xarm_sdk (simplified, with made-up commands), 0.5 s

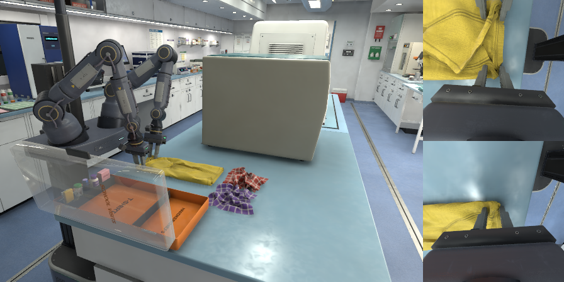R 323 13 17, 1 13 -99, -100 1 -1, 27. L 314 131 18, 1 -34 -94, -100 0 -1, 26. Base. Camera 1077 -946 579, -35 87 -34, 93 38 2
right.set_servo_cartesian([323.0, 12.7, 16.5, -179.7, 7.2, -90.5])
right.set_gripper_position(208)
left.set_servo_cartesian([313.6, 130.7, 17.9, -179.5, -20.2, -90.4])
left.set_gripper_position(205)
base.move(0.0, 0.0, 0.0)

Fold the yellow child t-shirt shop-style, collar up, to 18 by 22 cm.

right.set_servo_cartesian([321.9, 12.4, 14.1, -180.5, 7.3, -90.7])
right.set_gripper_position(120)
left.set_servo_cartesian([312.5, 130.2, 15.5, -179.9, -20.0, -90.3])
left.set_gripper_position(115)
base.move(0.1, 0.0, 0.0)
